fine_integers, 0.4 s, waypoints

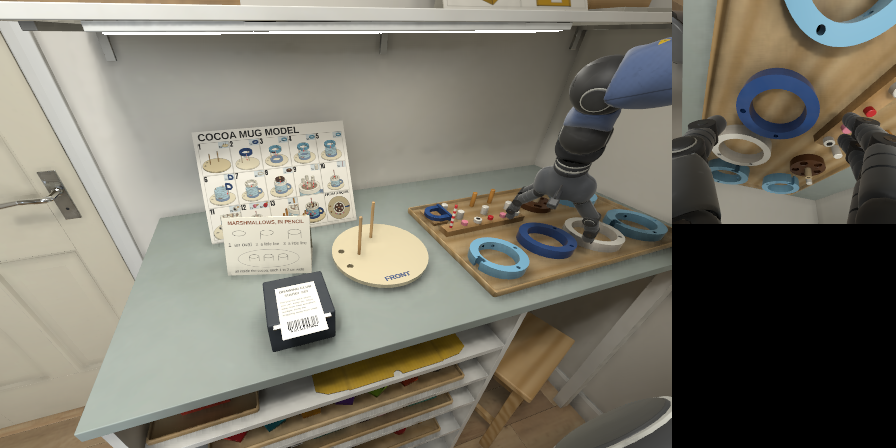R 470 -793 79, 12 -36 -93, 95 32 0, 147, tips 0 -86 177, 15 84 178, -15 84 178. Base. Head -24 33. Camera 133 -45 483, 76 -34 -55, -41 -91 0
47041,-79298,7857,16336,22836,-3178,14725,0,-8566,17659,1517,8415,17825,-1517,8403,17804,0,0,0,-4262,5825

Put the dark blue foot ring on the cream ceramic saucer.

46946,-79424,8821,13987,25232,-3991,14717,0,-8583,17608,1517,8422,17761,-1517,8446,17790,3,4,-1,-4262,5825
